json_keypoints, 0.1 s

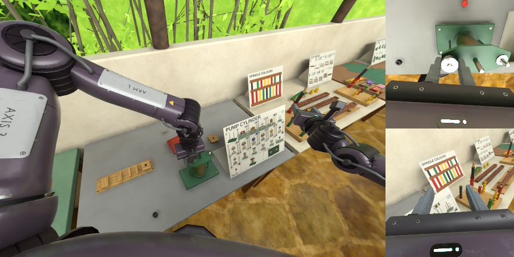R 618 -425 356, 95 -24 -18, -24 -97 0, 61. L 412 48 193, 0 0 -100, 43 -90 0, 31. Base. Camera 135 5 710, 67 7 -74, 10 -99 0
{"right": {"points": [503.3, -396.2, 377.6, 627.7, -385.6, 356.4, 608.1, -464.3, 356.6]}, "left": {"points": [411.8, 47.6, 312.8, 422.6, 24.6, 192.8, 400.7, 70.5, 192.8]}, "base": [0.0, 0.0, 0.000]}

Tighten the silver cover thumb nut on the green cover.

{"right": {"points": [503.3, -395.9, 377.8, 627.7, -385.3, 356.6, 608.0, -464.0, 356.8]}, "left": {"points": [410.8, 48.0, 312.4, 409.6, 28.3, 192.3, 411.6, 68.1, 192.4]}, "base": [-0.1, 0.0, 0.000]}
